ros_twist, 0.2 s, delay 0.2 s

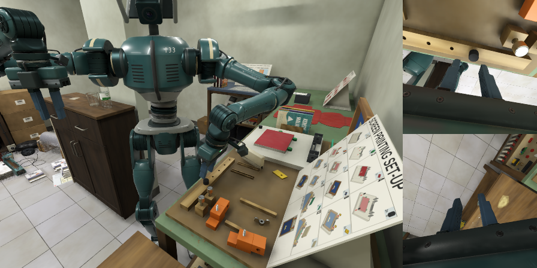R 367 -254 293, 1 0 -100, -1 100 0, 29. L 377 163 76, -18 -19 -97, 75 -66 -1, 34. Base. Camera 885 87 450, -90 10 -42, 12 99 -1

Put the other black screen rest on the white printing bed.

right_twist: {linear: {x: 0.000, y: 0.000, z: 0.000}, angular: {x: 0.00, y: 0.00, z: 0.00}}
right_gripper: {position: 0.029}
left_twist: {linear: {x: 0.010, y: -0.007, z: -0.088}, angular: {x: -0.04, y: -0.05, z: 0.05}}
left_gripper: {position: 0.034}
cmd_vel: {linear: {x: 0.000, y: 0.000}, angular: {z: 0.00}}
